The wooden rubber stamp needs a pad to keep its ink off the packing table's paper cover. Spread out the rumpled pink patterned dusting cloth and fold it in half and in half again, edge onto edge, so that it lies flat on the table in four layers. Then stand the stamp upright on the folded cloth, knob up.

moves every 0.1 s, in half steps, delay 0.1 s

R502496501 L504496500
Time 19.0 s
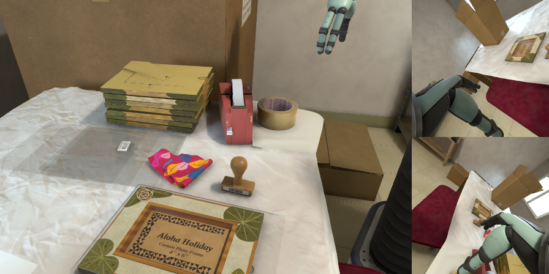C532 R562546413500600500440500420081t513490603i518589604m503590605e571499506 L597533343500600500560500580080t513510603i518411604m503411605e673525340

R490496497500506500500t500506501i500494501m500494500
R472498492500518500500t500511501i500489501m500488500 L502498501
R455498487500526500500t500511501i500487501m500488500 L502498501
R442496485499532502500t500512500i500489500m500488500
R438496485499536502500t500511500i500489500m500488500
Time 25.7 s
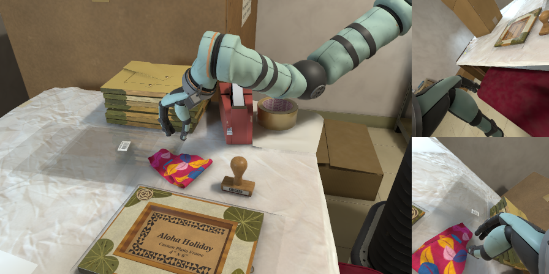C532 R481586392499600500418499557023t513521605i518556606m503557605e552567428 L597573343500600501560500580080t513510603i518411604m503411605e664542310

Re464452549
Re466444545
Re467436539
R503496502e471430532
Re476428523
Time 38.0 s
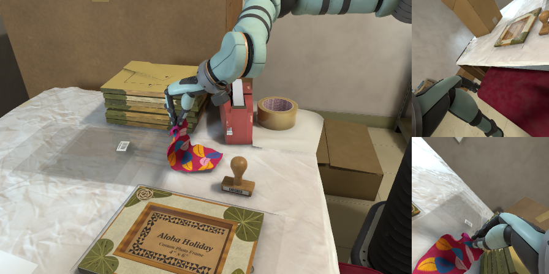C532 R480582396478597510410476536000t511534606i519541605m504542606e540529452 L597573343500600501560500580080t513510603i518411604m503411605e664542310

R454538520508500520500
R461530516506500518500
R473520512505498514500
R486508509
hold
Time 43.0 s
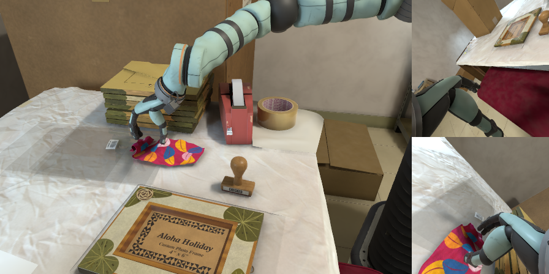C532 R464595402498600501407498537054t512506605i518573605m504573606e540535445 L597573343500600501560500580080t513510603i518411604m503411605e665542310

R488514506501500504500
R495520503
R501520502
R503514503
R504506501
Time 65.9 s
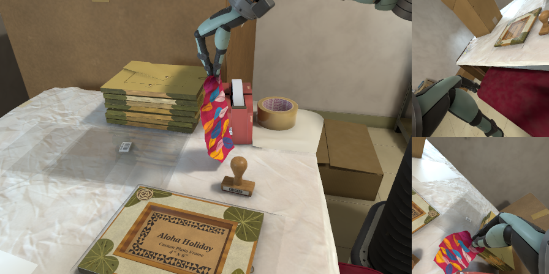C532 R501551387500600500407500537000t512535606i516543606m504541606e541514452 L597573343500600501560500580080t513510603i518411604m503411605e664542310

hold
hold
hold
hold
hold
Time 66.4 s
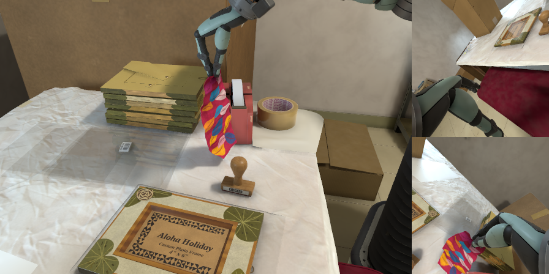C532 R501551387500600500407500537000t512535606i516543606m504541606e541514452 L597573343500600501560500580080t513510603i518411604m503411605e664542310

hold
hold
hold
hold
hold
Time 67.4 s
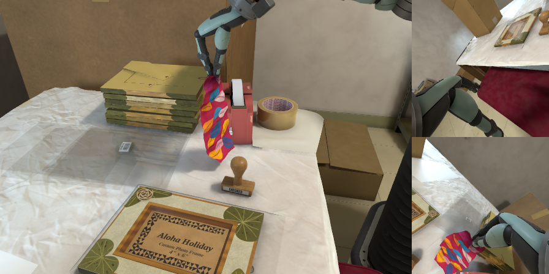C532 R501551387500600500407500537000t512535606i516543606m504541606e541514452 L597573343500600501560500580080t513510603i518411604m503411605e664542310

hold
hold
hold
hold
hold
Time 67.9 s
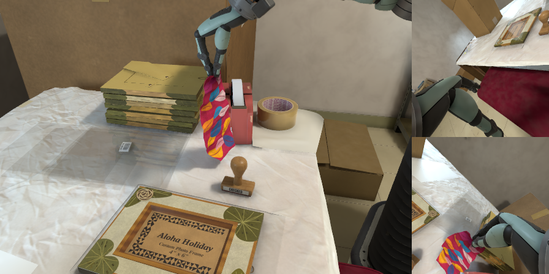C532 R501551387500600500407500537000t512535606i516543606m504541606e541514452 L597573343500600501560500580080t513510603i518411604m503411605e664542310

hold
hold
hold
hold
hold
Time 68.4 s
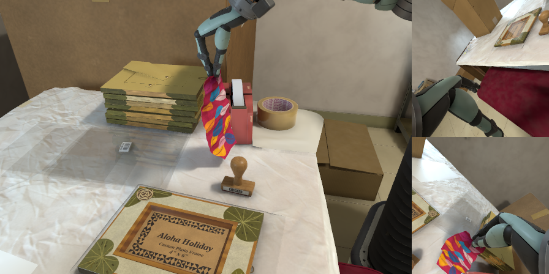C532 R501551387500600500407500537000t512535606i516543606m504541606e541514452 L597573343500600501560500580080t513510603i518411604m503411605e664542310

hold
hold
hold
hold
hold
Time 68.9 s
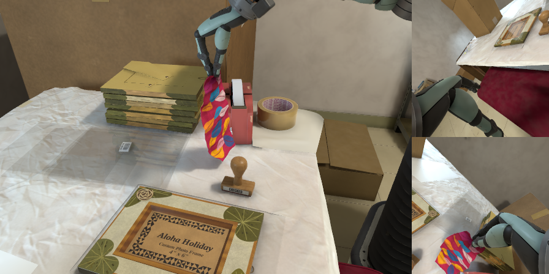C532 R501551387500600500407500537000t512535606i516543606m504541606e541514452 L597573343500600501560500580080t513510603i518411604m503411605e664542310

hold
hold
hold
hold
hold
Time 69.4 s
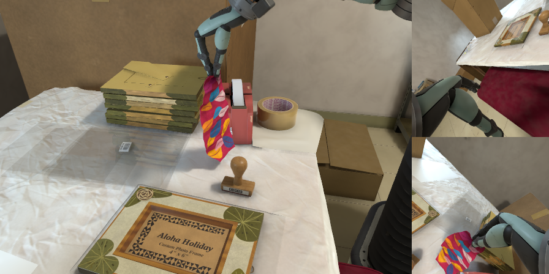C532 R501551387500600500407500537000t512535606i516543606m504541606e541514452 L597573343500600501560500580080t513510603i518411604m503411605e664542310

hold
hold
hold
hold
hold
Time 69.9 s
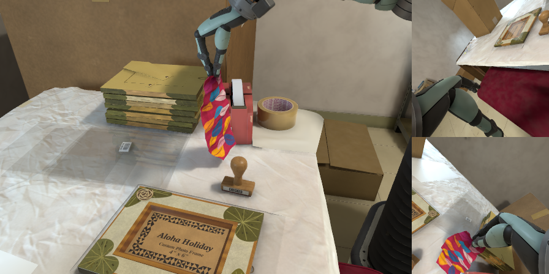C532 R501551387500600500407500537000t512535606i516543606m504541606e541514452 L597573343500600501560500580080t513510603i518411604m503411605e664542310

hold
R502516500
R497538503
R482556508
R468564513
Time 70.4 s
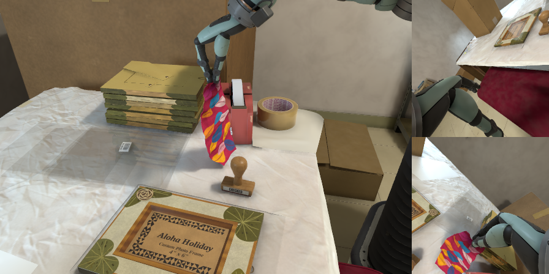C532 R499557388500600500407500537000t512535606i516543606m504541606e541517453 L597573343500600501560500580080t513510603i518411604m503411605e664542310

R456564521
R447558525e498526500
R443556526e497524493
R443556524
R446552522
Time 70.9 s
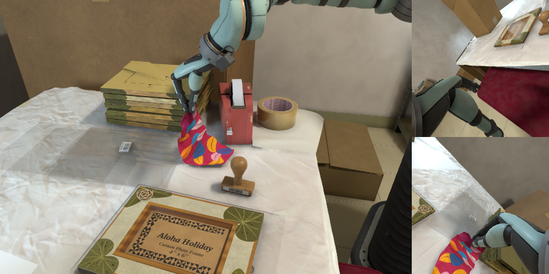C532 R485574393500600500407500537000t512535606i516543606m504541606e540524452 L597573343500600500560500580080t513510603i518411604m503411605e665542310

R449552523
R452550522
R452548520
R454544520
R459540519
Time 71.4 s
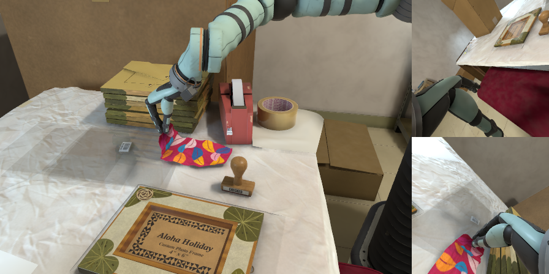C532 R471590399500600500407500537000t512535606i516543606m504541606e540532448 L597573343500600501560500580080t513510603i518411604m503411605e665542310

R468532515
R475524511
R479518510
R482516508
R490508506
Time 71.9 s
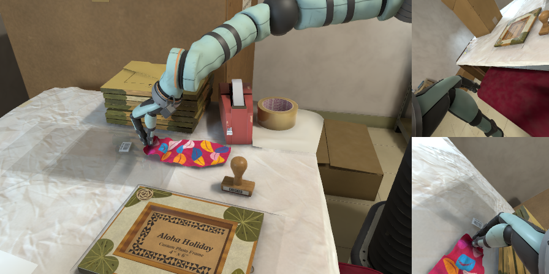C532 R463598402500600500407500537000t512535606i516543606m504541606e540537443 L597573343500600501560500580080t513510603i518411604m503411605e665542310

hold
hold
hold
R502496500t502515495
R500496502t502508497i501494498m500500498
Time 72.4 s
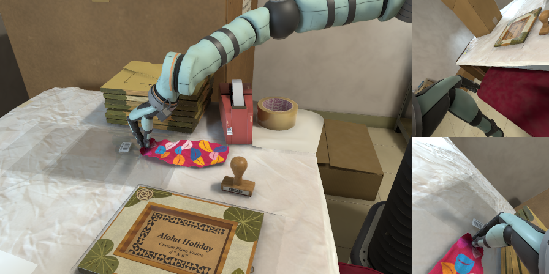C532 R461600403500600500407500537000t512535606i516543606m504541606e540538442 L597573343500600501560500580080t513510603i518411604m503411605e665542310

R500492502t501495499i501506500m500510499
R504486501t501486499i501514500m500514500
R513474499t500485499i500518500m500516500
R524464493t500488499i500511499m500509500
R545470484t500495500
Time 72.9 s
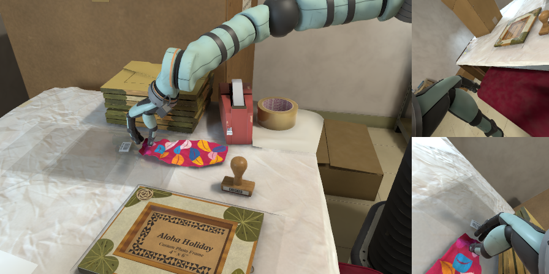C532 R462597403500600500407500537021t513523605i518557606m503556606e540537443 L597573343500600501560500580080t513510603i518411604m503411605e665542310

R565482476
R576492473i500499500
R579498471e499488512
R563502476
R545500484
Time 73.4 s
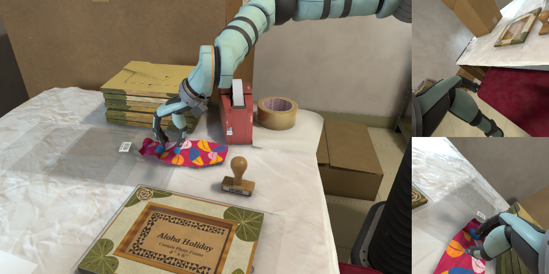C532 R479594396499600500407499536025t513520605i518558605m503558605e540532450 L597573343500600501560499580080t513510603i518411604m503411605e664542310

R524498493
hold
hold
hold
R502502509500488500500
R504508517500474500500
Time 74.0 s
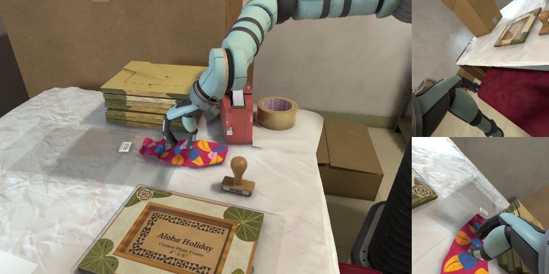C532 R483595395500600500407500537025t513520605i518558605m503558605e540532451 L597573343500600501560500580080t513510603i518411604m503411605e664542310

R504512519500470500500
R502516517500474500500
R502520511500486500500
R503520505
R504512501
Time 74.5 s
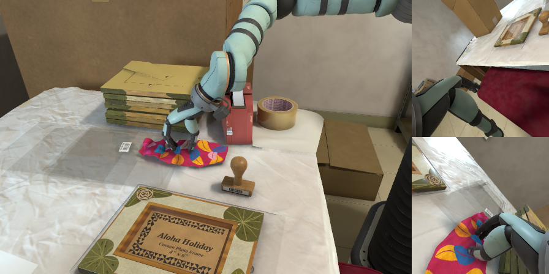C532 R483600399500600500401500516025t513520605i518558605m503558605e541532457 L597573343500600501560500580080t513510603i518411604m503411605e664542310

hold
hold
R502498500
Rt500504499i500499500m500498500
Rt500506499i500496500m500495500
Rt500505500
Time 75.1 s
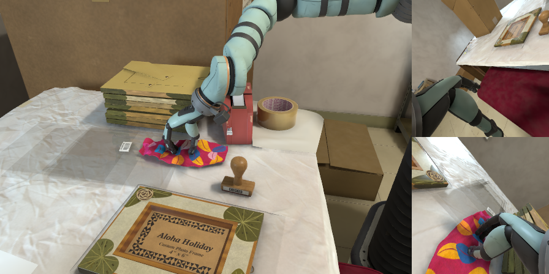C532 R483601399500600500401500516024t513521605i518558605m503558605e541532457 L597573343500600501560500580080t513510603i518411604m503411605e664542310

Rt500503500i500496500m500495500
Rt500503500i500496500m500496500
Rt500504500m500496500
Ri500497500m500496500
Rt500504500i500497500m500496500
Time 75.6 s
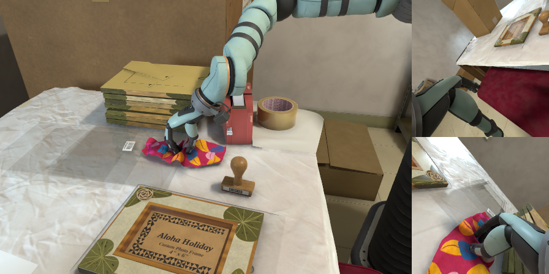C532 R483601399500600500401500516011t513527604i518551605m504551605e541532457 L597573343500600501560500580080t513510603i518411604m503411605e664542310

Rt500504500i500497500m500496500
Rt500504500i500497500m500496500
Rt500504500i500497500m500496500
Rt500505500i500497501m500496501
Rt500505500i500497501m500496501
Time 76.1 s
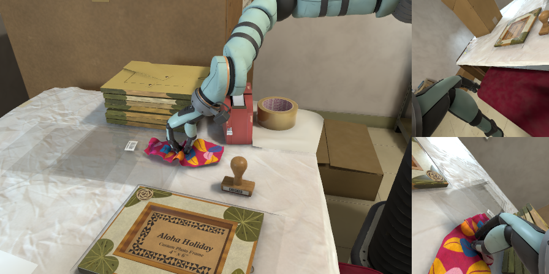C532 R483601399500600500401500516001t513532605i517546605m504545605e541532457 L597573343500600501560500580080t513510603i518411604m503411605e664542310

Rt500506500i500495500m500495500
Rt500507499i500494498m500495499
Ri500497499m500498499
Rt500510497i500494498m500497498
Rt501514495i499491497m500495497
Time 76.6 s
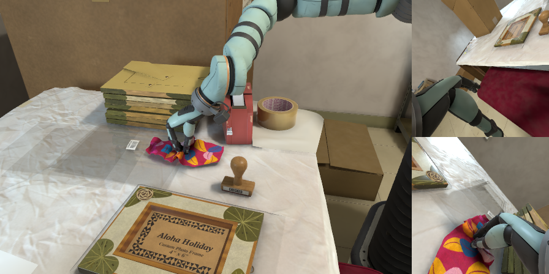C532 R483601399500600500401500516000t513533606i518544606m503541606e541532457 L597573343500600501560500580080t513510603i518411604m503411605e664542310

Rt501516494i499489496
hold
hold
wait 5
R502496500
R502476500
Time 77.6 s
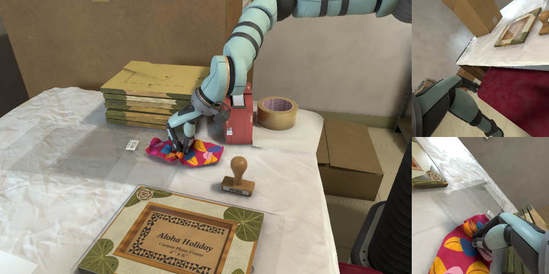C532 R483601399500600500401500516000t513534606i519544606m502540605e541532457 L597573343500600501560500580080t513510603i518411604m503411605e664542310

R502452500
R502432500
R500422500
R493422494
R488430491
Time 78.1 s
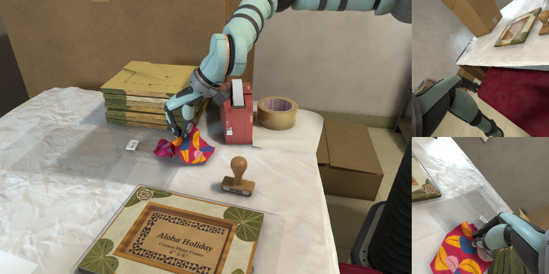C532 R482586398500600500401500516000t513534606i519544606m502540605e541524459 L597573343500600500560500580080t513510603i518411604m503411605e664542310

R484442490
R483454492
R493474496
hold
R502496500
